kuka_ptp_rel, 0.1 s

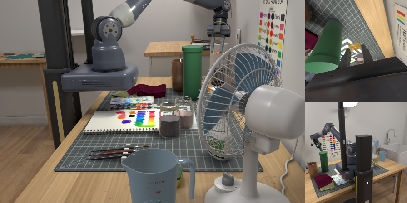R joints -30 60 49 -15 90 -40, 559 221 258, -14 -37 -92, 95 -32 -1, 33. Torso joints 575. Base. Camera 371 -1325 488, -9 95 -31, 100 8 -4

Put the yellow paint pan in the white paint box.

PTP_REL {A1 1.61, A2 -1.29, A3 2.39, A4 1.56, A5 -0.46, A6 2.57}
GRIP(28.4)
